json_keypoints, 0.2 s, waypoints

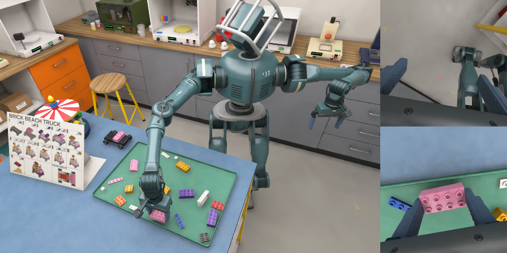R 609 -412 42, 0 0 -100, -34 -94 0, 62. L 249 328 147, 0 1 -100, 0 -100 -1, 110. Base. Camera 1091 -248 906, -75 -3 -66, 0 100 -5
{"right": {"points": [608.8, -411.9, 162.0, 623.1, -373.4, 41.9, 595.1, -450.8, 42.0]}, "left": {"points": [248.9, 327.6, 267.4, 249.3, 263.4, 147.0, 249.4, 393.4, 147.8]}, "base": [0.0, 0.0, 0.000]}

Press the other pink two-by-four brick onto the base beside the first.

{"right": {"points": [534.8, -443.6, 183.5, 553.1, -413.0, 63.5, 516.3, -474.1, 63.6]}, "left": {"points": [249.2, 328.3, 267.5, 249.3, 263.3, 147.5, 249.2, 393.3, 147.5]}, "base": [0.3, 0.6, 0.000]}
